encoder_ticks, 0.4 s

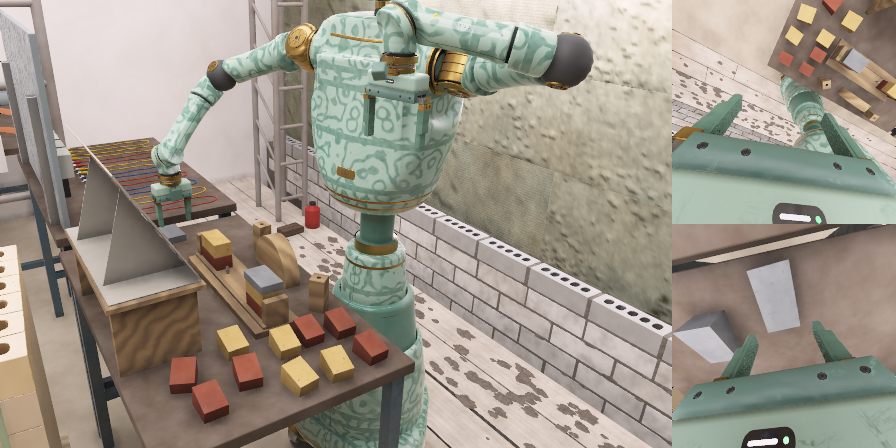R joints 37 71 -81 73 100 -51 -63, 307 -549 73, 0 1 -100, -98 21 1, 76. L joints 117 65 -92 130 153 -122 108, 316 263 504, 1 0 -100, 0 -100 0, 110. Torso joints 473. Base. Camera 1200 895 800, -69 -60 -41, -67 75 2
2469,2859,1128,2876,3185,1468,1332,76,3383,2791,996,3531,3788,663,3281,110,473,0,0,2048

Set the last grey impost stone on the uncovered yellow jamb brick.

2442,2836,1149,2771,3256,1481,1208,76,3383,2790,996,3531,3788,663,3281,110,473,0,0,2048
